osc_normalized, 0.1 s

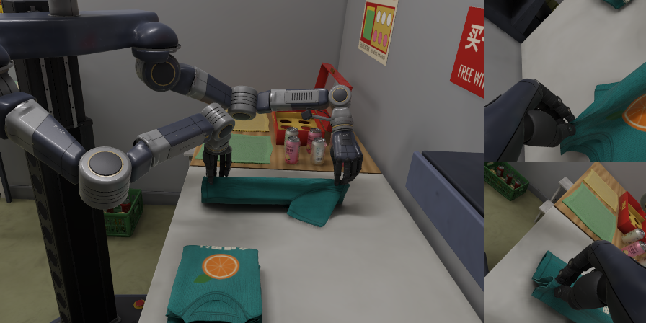R 245 258 905, 0 -1 -100, -70 72 -1, 0, tips 16 38 125, 22 53 126, 7 52 127, -13 48 122, -27 49 110. L 508 513 904, 3 4 -100, -69 72 0, 0, tips 15 -40 125, 21 -54 126, 3 -52 126, -13 -47 122, -27 -49 109. Base. Camera 958 -424 1420, -60 68 -42, 74 67 4

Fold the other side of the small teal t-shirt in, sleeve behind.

[-0.028, 0.027, 0.038, 0.000, 0.000, 0.000, 0.99, 0.000, 0.000, 0.000, 0.000, 0.000, 0.000, 0.000, 0.000, 0.000, 0.000, 0.000, 0.000, 0.000, 0.000, 0.000, -0.027, 0.029, 0.035, 0.000, 0.000, 0.000, 0.99, 0.000, 0.000, 0.000, 0.000, 0.000, 0.000, 0.000, 0.000, 0.000, 0.000, 0.000, 0.000, 0.000, 0.000, 0.000, 0.000, 0.000, 0.000]
